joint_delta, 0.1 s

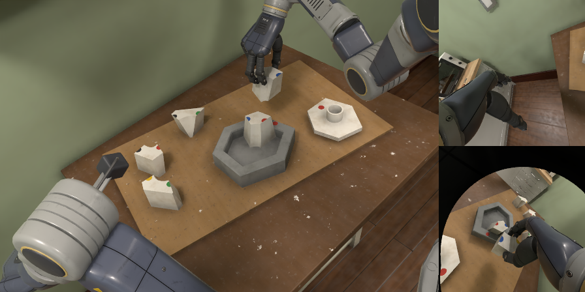R joints 58 41 -16 69 50 -116 -93, 416 -446 164, 0 -1 -100, 41 91 -1, 36, tips 15 21 124, 24 70 125, 6 74 125, -10 42 56, -22 42 51. L joints -3 33 0 106 -2 -102 3, 523 173 266, 0 0 -100, -100 0 0, 96, tips 15 12 123, 21 -106 124, 4 -106 125, -13 -107 122, -28 -104 102. Torso joints 676. Base. Camera 184 305 755, 32 -61 -72, -93 -33 -14

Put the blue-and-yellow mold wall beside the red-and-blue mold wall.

R516546350463602501445486t501514497i499493499m500493498r500500500l500500500 L500499500499500501500500 B500500500
